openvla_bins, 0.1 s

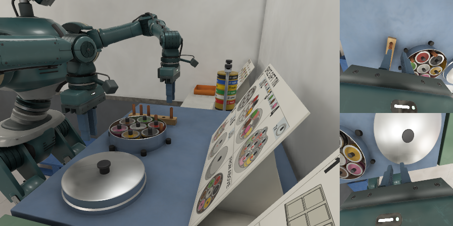R -205 51 570, -1 93 36, -25 35 -90, 20. L 3 -56 843, 1 93 36, -27 34 -90, 25. Base. Camera 365, 0 -93 -36

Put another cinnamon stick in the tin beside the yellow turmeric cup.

128 128 128 128 128 128 47 129 130 132 128 128 128 59 128 128 128
